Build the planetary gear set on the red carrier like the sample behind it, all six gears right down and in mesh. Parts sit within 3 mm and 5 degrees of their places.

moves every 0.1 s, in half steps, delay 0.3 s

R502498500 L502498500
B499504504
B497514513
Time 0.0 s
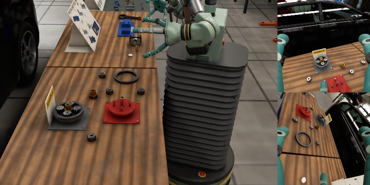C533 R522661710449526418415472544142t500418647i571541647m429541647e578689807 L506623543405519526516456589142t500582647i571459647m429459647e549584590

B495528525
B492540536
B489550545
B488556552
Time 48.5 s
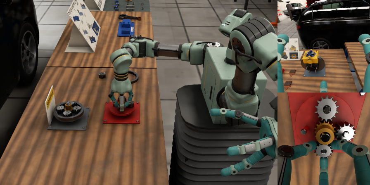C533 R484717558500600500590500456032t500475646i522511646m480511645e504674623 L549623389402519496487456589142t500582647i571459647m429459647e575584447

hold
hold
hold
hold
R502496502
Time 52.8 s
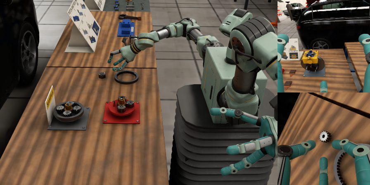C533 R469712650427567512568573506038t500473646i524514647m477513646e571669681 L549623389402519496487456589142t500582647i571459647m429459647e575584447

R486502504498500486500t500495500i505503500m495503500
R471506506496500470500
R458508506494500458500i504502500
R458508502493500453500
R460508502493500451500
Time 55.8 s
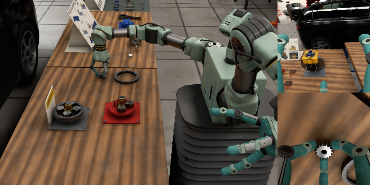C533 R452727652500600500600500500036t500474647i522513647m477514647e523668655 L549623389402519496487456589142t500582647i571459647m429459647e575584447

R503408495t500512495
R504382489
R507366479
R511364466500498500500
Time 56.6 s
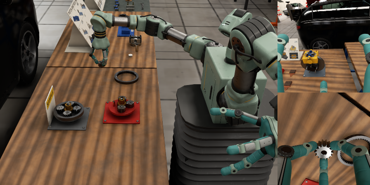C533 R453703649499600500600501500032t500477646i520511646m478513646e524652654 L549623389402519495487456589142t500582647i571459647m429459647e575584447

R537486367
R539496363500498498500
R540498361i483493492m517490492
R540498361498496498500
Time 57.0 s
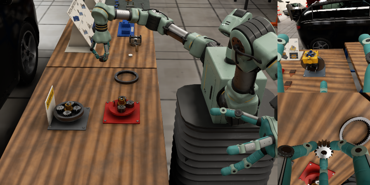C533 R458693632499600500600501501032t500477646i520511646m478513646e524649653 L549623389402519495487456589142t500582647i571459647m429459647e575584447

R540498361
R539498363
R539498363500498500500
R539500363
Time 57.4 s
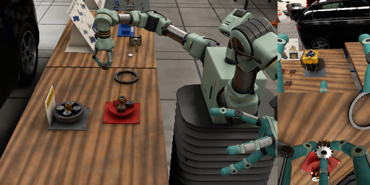C533 R463693609500600500600500503032t500477646i520511646m478512646e519649648 L549623389402519496487456589142t500582647i571459647m429459647e575584447

R539506363500498500500
R537518369498498500500e452526424
R532542390498498500500e458544433
R524566418
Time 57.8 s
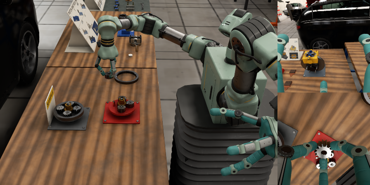C533 R469693587500600501600500504032t500477646i520511646m478512646e512650638 L549623389402519496487456589142t500582647i571459647m429459647e575584447

R515574451
R509568476
R505544493
hold
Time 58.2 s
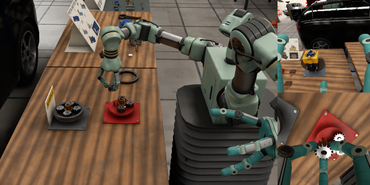C533 R473701569500600500600500505032t500477646i520511646m478512646e506658629 L549624389402519496487456589142t500582647i571459647m429459647e575584447

hold
hold
hold
hold
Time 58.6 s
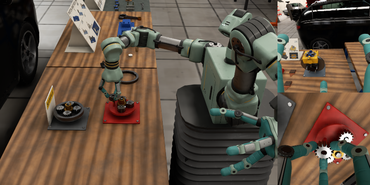C533 R474708567500600500600500505032t500477646i520511646m478512646e506662629 L549623389402519496487456589142t500582647i571459647m429459647e575584447

hold
hold
R503498506
hold
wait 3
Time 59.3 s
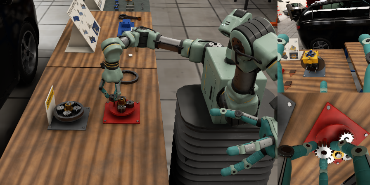C533 R474708568500600500600500505032t500477646i520511646m478512646e506662629 L549623389402519496487456589142t500582647i571459647m429459647e575584447

R503498504500498500500
R505504503
R505508503
R505510503
R503512504
R503512504
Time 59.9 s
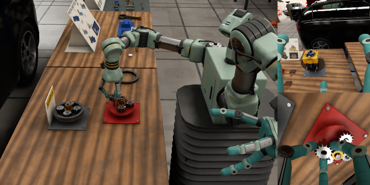C533 R474709568500600500600500506032t500477646i520511646m478512646e506662630 L549623389402519496487456589142t500582647i571459647m429459647e575584447

R502512502
R502512502
R502514502
R503512504m518491491
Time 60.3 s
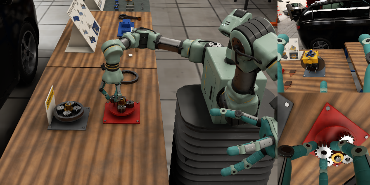C533 R474711568500600500600500506032t500477645i520511646m478512646e506664630 L549623389402519496487456589142t500582647i571459647m429459647e575584447

R502512502
R502512502
R502512502
R502512502
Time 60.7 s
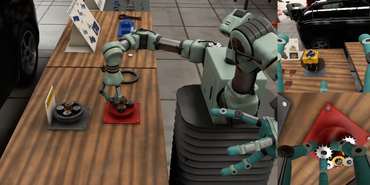C533 R474714568500600500600500506032t500477645i520511646m478512646e506666630 L549623389402519496487456589142t500582647i571459647m429459647e575584447

R503512504
R503510504
hold
hold
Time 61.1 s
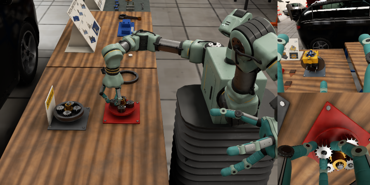C533 R474716568500600500600500506032t500477645i520511646m478512646e506667630 L549623389402519496487456589142t500582647i571459647m429459647e575584447

hold
hold
R502496502
Ri483492492m519492491
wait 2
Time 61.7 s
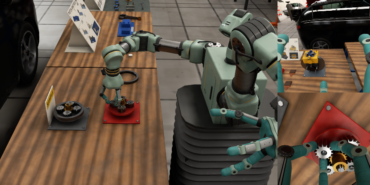C533 R474717568500600500600500506032t500477645i520511646m478512645e506668630 L549623389402519496487456589142t500582647i571459647m429459647e575584447

R502498502t500508497i489495495m512495495
R502500502t500501499i498499499m502499499
R502502502t500499500i501501500m499500500
Rt500499500m499500500
R503492504
R503474504
R503450504m501501500
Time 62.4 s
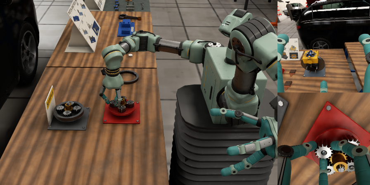C533 R474717568500600500600500505035t500475646i521512646m476512646e506668630 L549623389402519496487456589142t500582647i571459647m429459647e575584447

R502428502
R502426502t500499500i502501500
R502448500t500498501
R502472502i502501501m500501501
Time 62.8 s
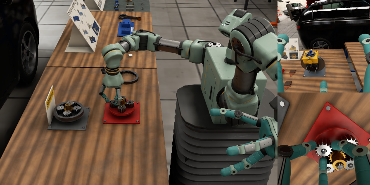C533 R474713568500600500600500506035t500475646i521513646m476513646e506664630 L549623389402519496487456589142t500582647i571459647m429459647e575584447

hold
Rt500499500
Ri501500500
R503498504t500497500i502501500m498501500
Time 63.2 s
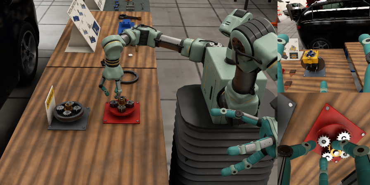C533 R474705568500600500600500506038t500473646i523514646m476513646e506659630 L549623389402519496487456589142t500582647i571459647m429459647e575584447

R507498521500496500500t500489500i509505500m491505500
R511498545500492502500t500482500i516509500m484509500
R517498576501484506500t500476500i522512500m478512500
R523500602499478508500t500474500i524514500m476514500
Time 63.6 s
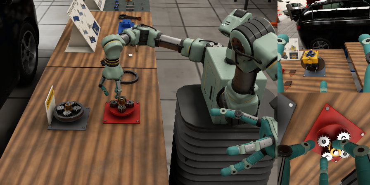C533 R474705569500600500600500506044t500469647i526515647m474515647e507659630 L549623389402519496487456589142t500582647i571459647m429459647e575584447

R528500619499472510500t500475500i525514500m475514500
R531500629499468510500t500473499i525514499m475514499
R532500633502464512500t500479500i519511499m481511499
R532500635502460512500t500488500
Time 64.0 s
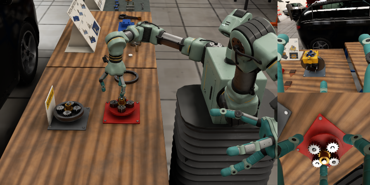C533 R477705582496600500599504517105t500439647i552530648m448530648e514659643 L549623389402519496488456589142t500582647i571459647m429459647e575584447

R532500635502458514500t500496500
R532500635500458514500t500499500
R532500635500458514500
R532500637502458514500
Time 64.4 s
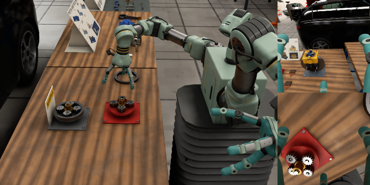C533 R482706604489599499592510537142t500418647i571541646m428541646e529659660 L549623389402519496488456589142t500582647i571459647m429459647e575584447

R530500637502458514500
R532502635502460514500
R531502631502464512500
R528502625501468510500
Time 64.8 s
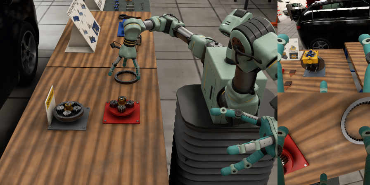C533 R486706626482598496580517558142t500417647i571541647m428541646e549661674 L549623389402519496488456589142t500582647i571459647m429459647e575584447

R526500611501474508500
R522498592501480508500
R515498562
hold
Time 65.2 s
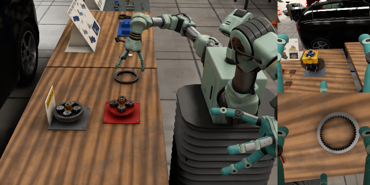C533 R491707646477597492567521571142t500417647i571541647m428541646e566663680 L549623389402519496488456589142t500582647i571459647m429459647e575584447

hold
hold
R502496500
R502496500500500500500
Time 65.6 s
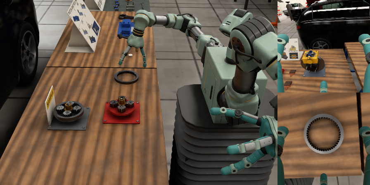C533 R492707654475597491562523575142t500417647i571541647m428541646e572664681 L549623390402519496487456589142t500582647i571459647m429459647e575584447

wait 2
R493516493503500493500
R484536488506500485500
R475560483508500475500
R471572482511500468500
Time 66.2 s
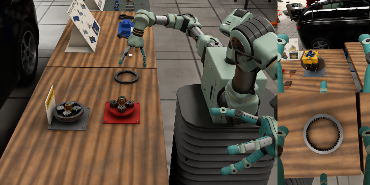C533 R492707654476597491562522575142t500417647i571541647m428541646e571664681 L549623390402519496487456589142t500582647i571459647m429459647e575584447

R475580483511500468500
R482580486512498472500
R491572491507498481500
R497556494504500489500
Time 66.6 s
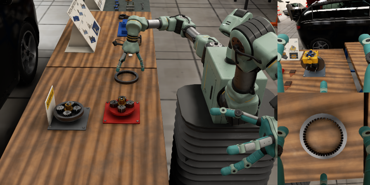C533 R488718651491600496565508576142t500417647i571541647m428541646e559665678 L549623389402519496487456589142t500582647i571459647m429459647e575584447

R500534498
R502516500
hold
hold
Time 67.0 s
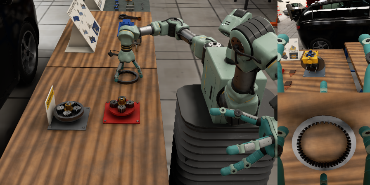C533 R487728650500600500565500576142t500417647i571541647m428541646e553667676 L549623389402519496487456589142t500582647i571459647m429459647e575584447

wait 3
R502498498
hold
hold
R502496498
hold
hold
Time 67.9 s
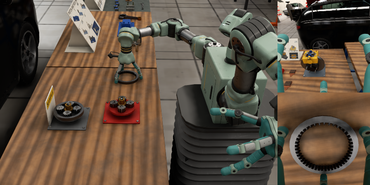C533 R487729650500600500565500576142t500417647i571541647m428541646e553668675 L549623389402519496487456589142t500582647i571459647m429459647e575584447

Rt500509500i492496500m508496500
R502498502t500508501i495497502m505497502
Rt500514503i482490505m518490505
Rt500502499i497498499m503498499
Rt500499499i502501499m498501499
Rt500509502i486493503m514493503
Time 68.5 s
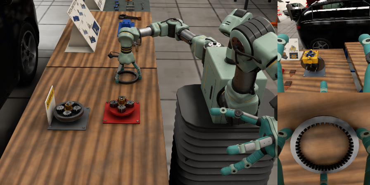C533 R487729650500600500565500576133t500426648i565537648m435537648e553668675 L549623389402519496487456589142t500582647i571459647m429459647e575584447

Rt500524504i468482504m532482504
Rt500532503i457475501m544475501
Rt500531502
R502492500
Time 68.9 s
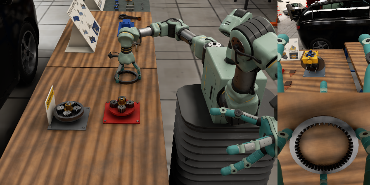C533 R487729650500600500565500576129t500428648i563536648m437536648e553668675 L549623389402519496487456589142t500582647i571459647m429459647e575584447

R502470498
R501442496t500531502
R500404488m542477500
R500376474500502502500
R502374443500504500500
R501388413500506500500
